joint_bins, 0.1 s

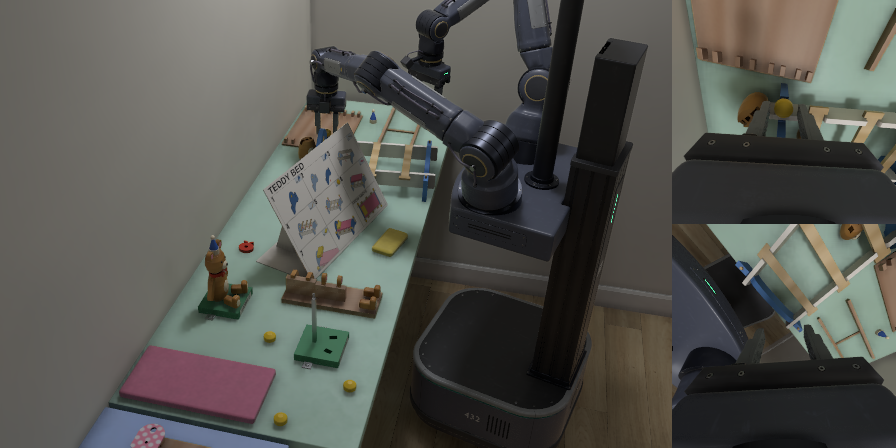R joints -6 22 38 114 -30 67 -13, 327 -45 232, 0 0 -100, 96 -28 0, 56. L joints -13 75 22 43 -41 76 -33, 627 -12 87, 0 0 -100, -93 -36 0, 39. Torso joints 460. Base. Camera -421 1804 1191, 40 -72 -57, -87 -49 0

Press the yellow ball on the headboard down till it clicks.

128 128 128 128 128 128 128 129 127 127 128 127 129 130 128 90 128 128 128 128
